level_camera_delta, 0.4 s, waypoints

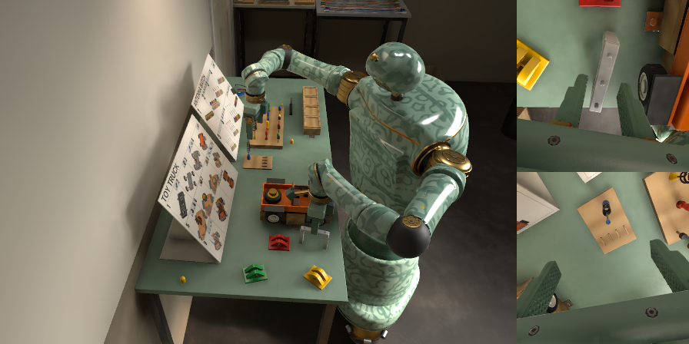R -13 842 1196, -1 100 0, 34 0 94, 99. L 175 923 793, 1 100 0, 28 0 96, 34. Base. Camera 1017, 0 66 75, 100 0 0

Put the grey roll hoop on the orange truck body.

R500500500500500500500 L499526500500500500500 B500500500
